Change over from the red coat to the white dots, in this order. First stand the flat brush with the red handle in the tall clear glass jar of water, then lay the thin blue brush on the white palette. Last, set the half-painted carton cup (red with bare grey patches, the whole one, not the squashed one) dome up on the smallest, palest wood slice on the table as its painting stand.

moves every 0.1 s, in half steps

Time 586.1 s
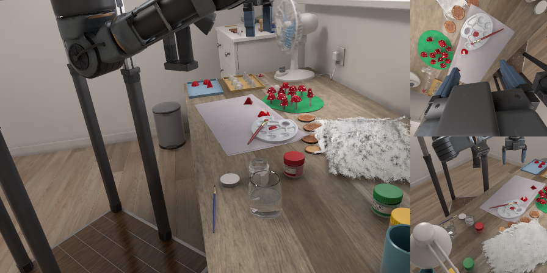C525 R544532505500600500436500423094e516492421

R497496499500500500460
R496500498500502500460
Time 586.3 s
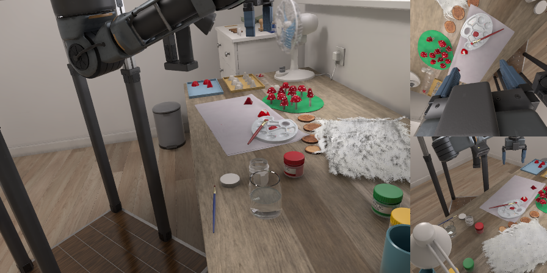C525 R544532505500600500436500423094e516492421

R495508496503506501460
R493520493507512500500
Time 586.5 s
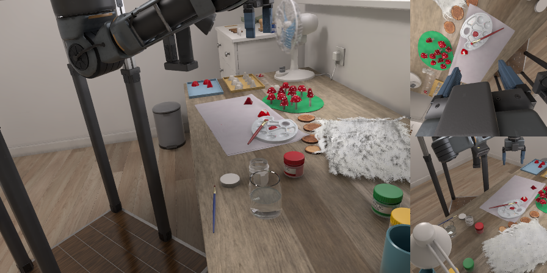C525 R544534504500600501434501425083e516493420

R489532488511520502460
R488542482514528503460
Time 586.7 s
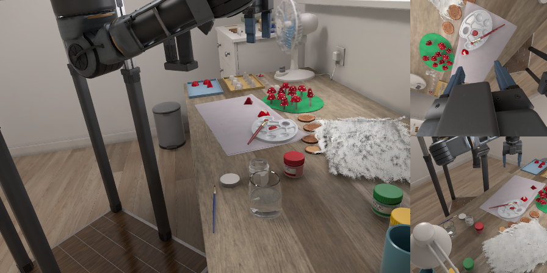C525 R543538503499600506428503431065e516496417

R485552481517532503462
R484558480517534503500
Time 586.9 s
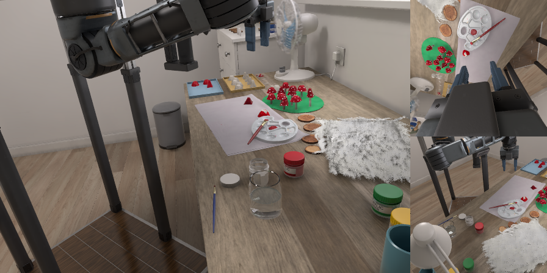C525 R542543501499599510422506438052e514500411

R486558478517534503500e477548441
R486558476517534503500e473546441
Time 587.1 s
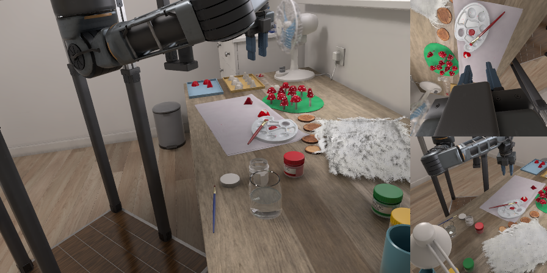C525 R541550499500599517414508449034e512506405

R487556477517534503500e471546445
R486558478518536505500
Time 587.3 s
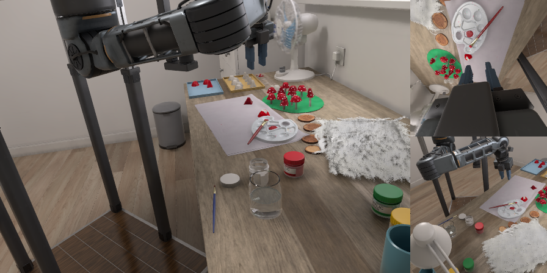C525 R540558496501597524407510464032e509510399

R484558477517534503500
R486558476518534502500
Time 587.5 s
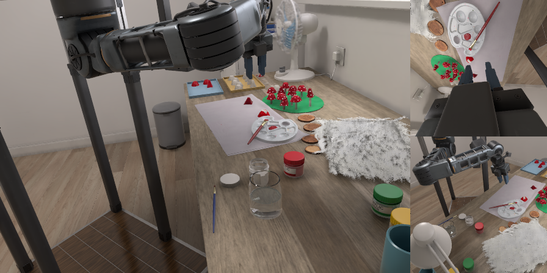C525 R538564493503595530403511476032e505516393

R487556477518534502500
R486558476517534503500
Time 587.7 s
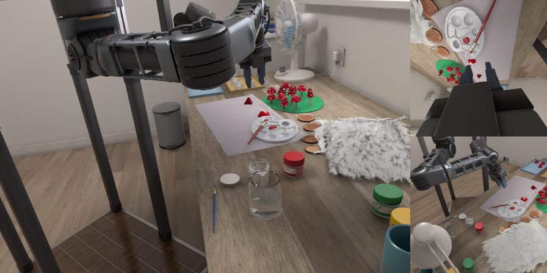C525 R537571491507593536401511490032e501523388

R486558476517534503500e450560454
R488558475517534503500e446558455
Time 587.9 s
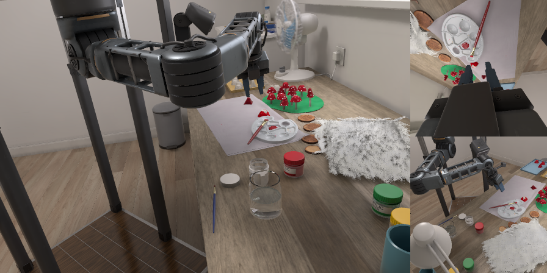C525 R536577488510591540401510503032e496530383

R488558475517536503500
R488548479514530503500
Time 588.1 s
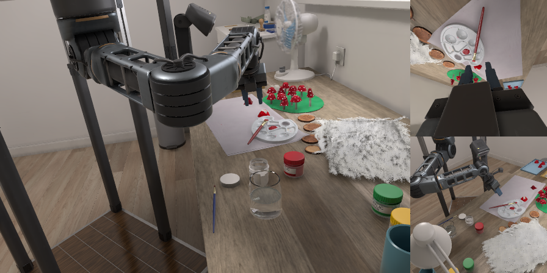C525 R535584485514589544402508516032e490536379

R491532487511520502500
R494522492508512502500e466582496
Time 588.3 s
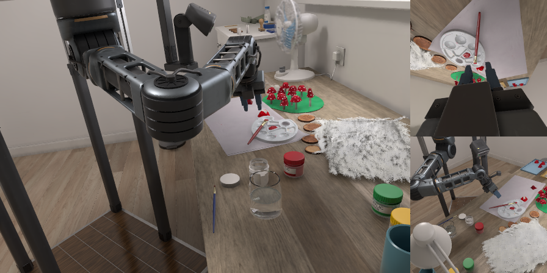C525 R534587484517587547403506523032e485542376

R495520489506512501500e461636517
R495520489506514501500e457642526
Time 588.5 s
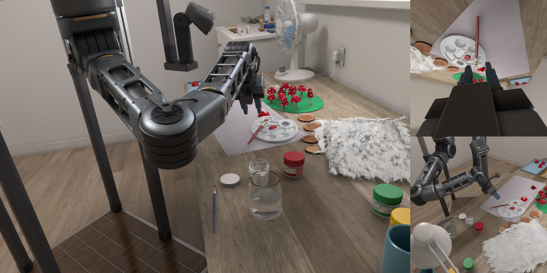C525 R533589483518586548404505527032e481555377

R494522487506516501500e453620527
R493532486508520502500e439620531
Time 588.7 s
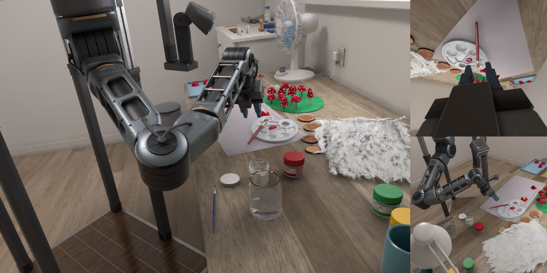C525 R533592481521585549406504533032e476568380

R491542482511522502500e424622537
R490538485508520502500e432590528
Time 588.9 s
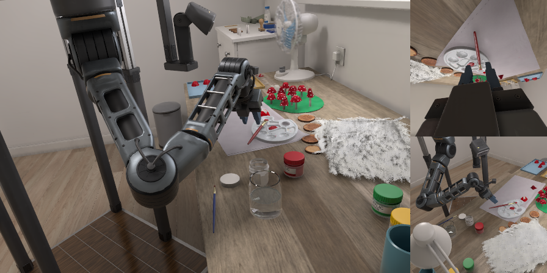C525 R532597479524583551409501541032e468581384

R492526488506514501500e453550517
R496514493
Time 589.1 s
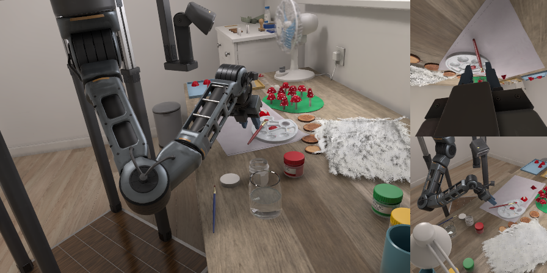C525 R532600478526582551411500545032e463587386

R498504497
R497498499500500500500
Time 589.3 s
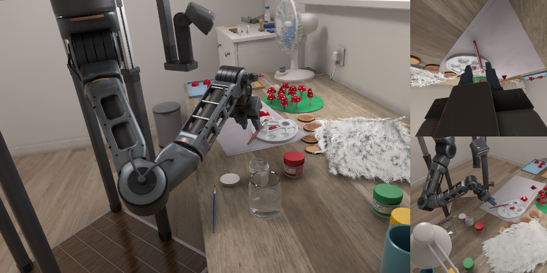C525 R531600478526582551411500545032e462588386

hold
hold
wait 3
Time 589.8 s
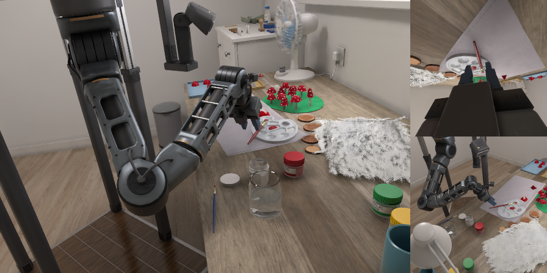C525 R531600478526582551411500545032e461588386

R497494502
hold
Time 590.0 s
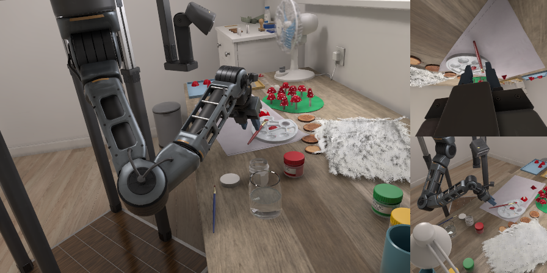C525 R531600478526582551411500545032e461588386

hold
R498498501
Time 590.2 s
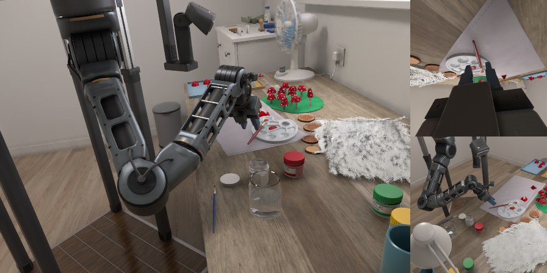C525 R531600478526582551411500545032e462588386

R498506501
R499516503
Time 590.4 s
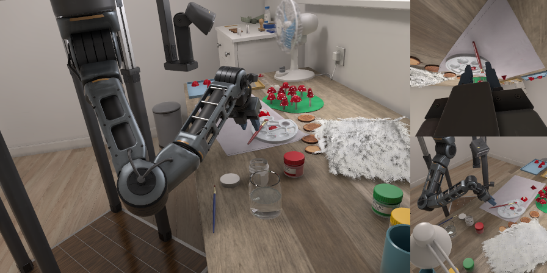C525 R531601478526582551411500545032e461588386

R499530503e478536524
R498540501e468554538
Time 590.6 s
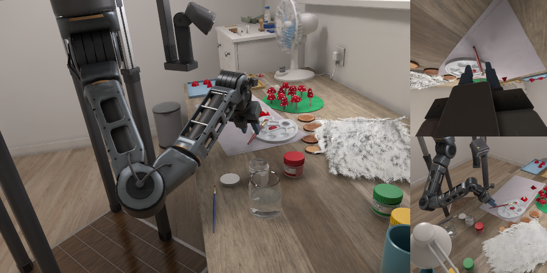C525 R531605479526582551411500545032e459592388

R498538501e471544532
R498532501e480522516
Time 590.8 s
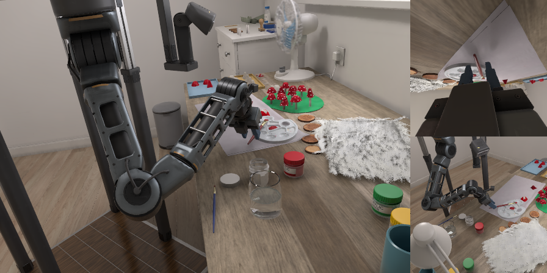C525 R531609479526582551411500545032e456597392

R500520500
R498510501
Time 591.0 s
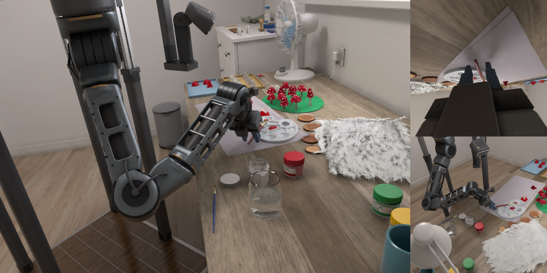C525 R531611479526582551410500545032e454598393

hold
hold
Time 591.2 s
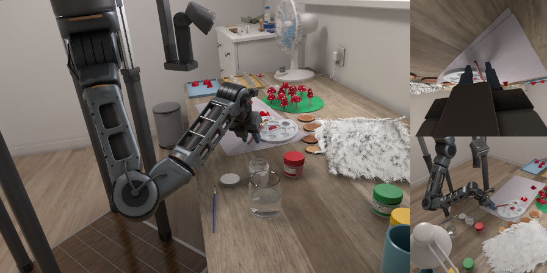C525 R531612479526582551410500545032e454598393

R500496500500502500468
hold
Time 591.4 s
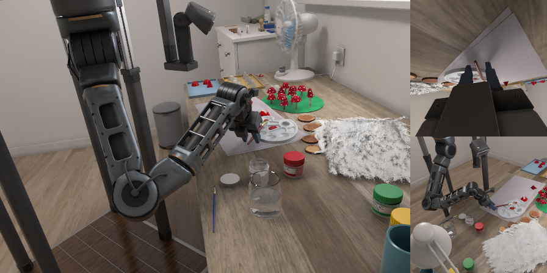C525 R531612479526582551411500545032e454598393

hold
hold
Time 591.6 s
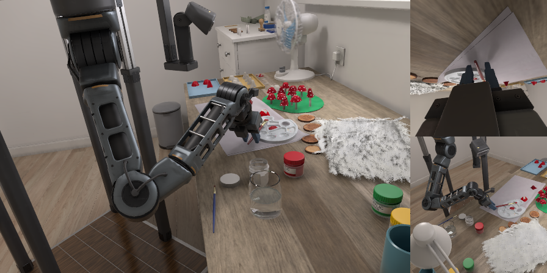C525 R531612479526582551411500545029e454598393

hold
hold
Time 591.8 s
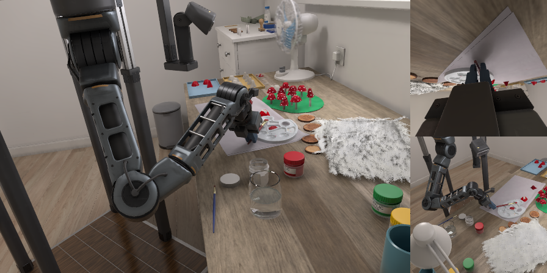C525 R531612479526582551411500545008e454598393

hold
hold
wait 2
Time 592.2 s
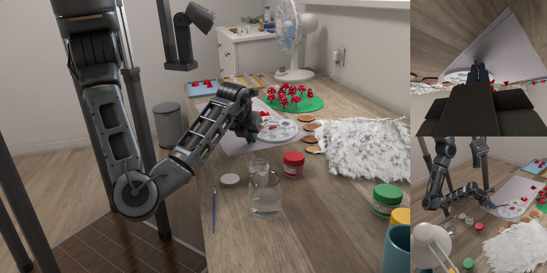C525 R531612479526582551411500545007e454598393

R497488499
R498476497497498499500
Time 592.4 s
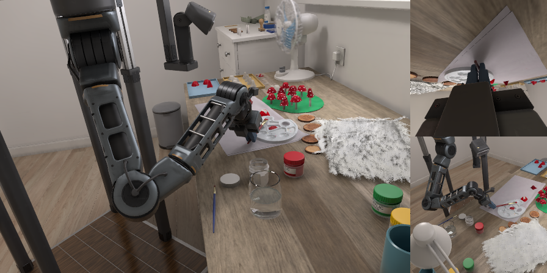C525 R531610478526582551411500545007e454598393

R498460487496498501500
R497446473492498503500
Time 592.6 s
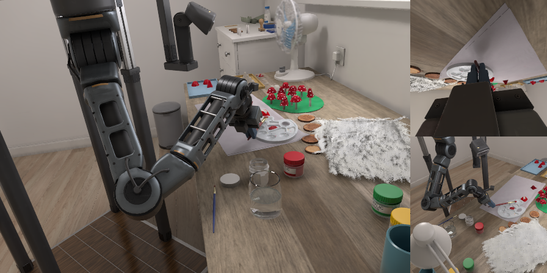C525 R531606476525583550411501545007e456596392

R494434456486496504500e539438457
R494428441481494508500e545418448
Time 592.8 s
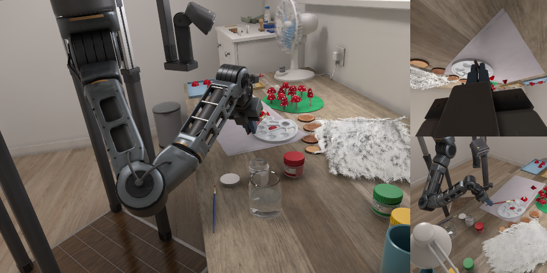C525 R531599471523586545410502543007e460590388

R494426427478492507500e538412448
R495432421477492508500e528414452
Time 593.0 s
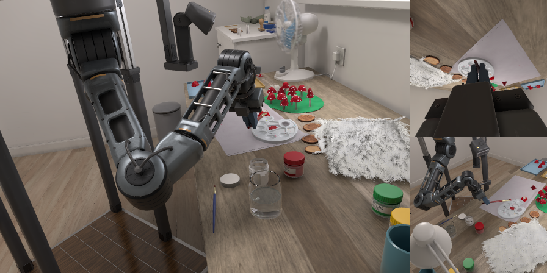C525 R530591463519590538408502540007e464581382

R494438412477494508500e515416454
R493444411477494508500e503414455
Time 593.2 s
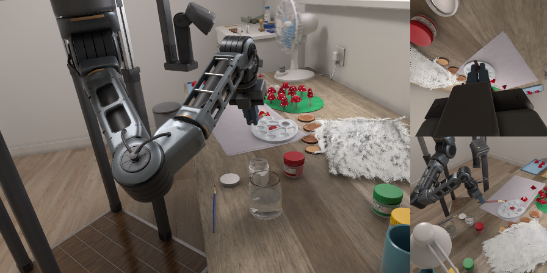C525 R530585453516594531408503538007e466572377

R492448409477492508500e490390446
R492448409475492509500e484366443
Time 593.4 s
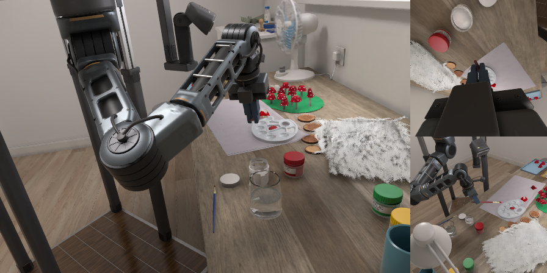C525 R529580444512597523406503535007e465561371

R493450411475494509500e481366453
R494452412476494507500e472366461
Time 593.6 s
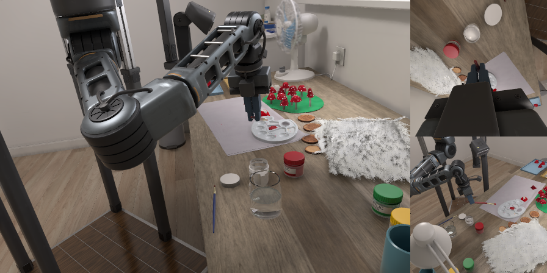C525 R529575434508599514406503533007e463546366

R494452415476492507500e468364471
R494450415477492508500
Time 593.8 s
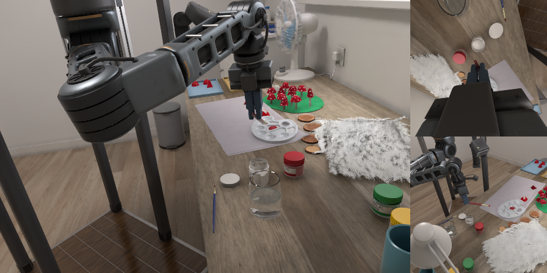C525 R528570425505600506405504530007e460532363

R495452417475494509500e474398491
R496454418475494509500e474388498
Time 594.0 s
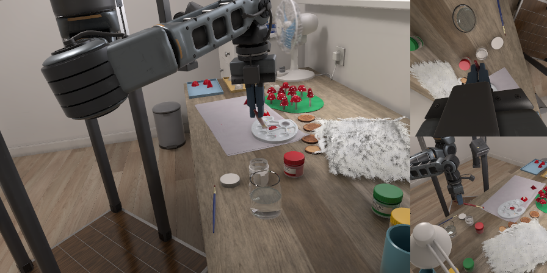C525 R528566416502600497404503527007e457522362

R494454420474494508500e475402502
R495456421477492508500e479414509
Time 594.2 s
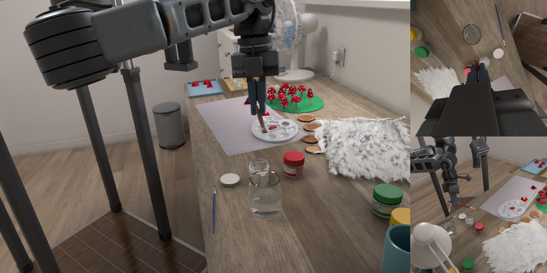C525 R528562409500600490403502525007e455511362

R497460427478492507500e479416512
R497464437480494506500e483436511
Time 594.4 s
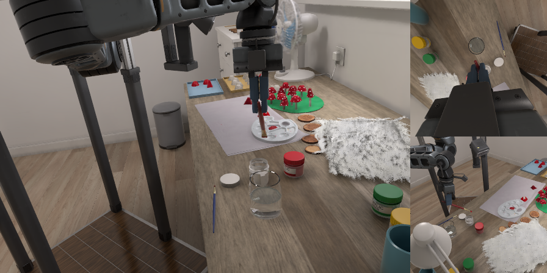C525 R527557400497598481402501522007e452502363

R497474452485496503500e491466508
R496482469489498502500
